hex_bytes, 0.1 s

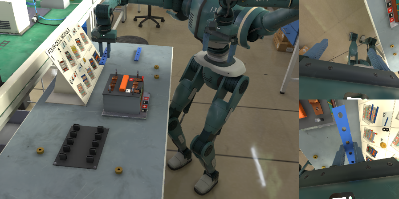R -187 646 1307, 0 100 0, -100 0 6, 23. L 278 494 1045, 0 100 0, -65 0 76, 110. Base. Camera 824, 2 57 82, 100 -4 0

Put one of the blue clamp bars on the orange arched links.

9267907997FF80E814FFF800800800800800800000800800800
